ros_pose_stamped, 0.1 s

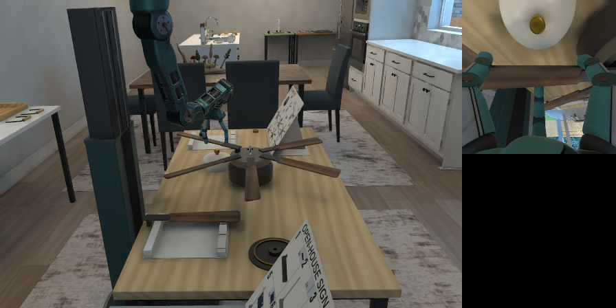R 213 268 153, -17 -31 -93, 54 -82 18, 105, tips 0 -88 149, 67 39 153, -14 8 155. Base. Camera 398 -1327 723, -5 93 -37, 100 4 -3
pose: {position: {x: 0.2132, y: 0.2679, z: 0.1534}, orientation: {x: 0.947, y: 0.266, z: -0.126, w: 0.131}}
gripper: {position: 0.1045}
thumb: {thumb_x: 0.0000, thumb_y: -0.0882, thumb_z: 0.1494}
index: {index_x: 0.0672, index_y: 0.0388, index_z: 0.1530}
middle: {middle_x: -0.0138, middle_y: 0.0080, middle_z: 0.1551}
base: {forward: 0.0000, left: 0.0000, turn_left: 0.000}

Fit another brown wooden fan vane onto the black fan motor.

pose: {position: {x: 0.2138, y: 0.2685, z: 0.1496}, orientation: {x: 0.946, y: 0.265, z: -0.127, w: 0.137}}
gripper: {position: 0.0896}
thumb: {thumb_x: 0.0000, thumb_y: -0.0867, thumb_z: 0.1500}
index: {index_x: 0.0627, index_y: 0.0361, index_z: 0.1543}
middle: {middle_x: -0.0030, middle_y: 0.0016, middle_z: 0.1499}
base: {forward: -0.0001, left: 0.0000, turn_left: 0.001}
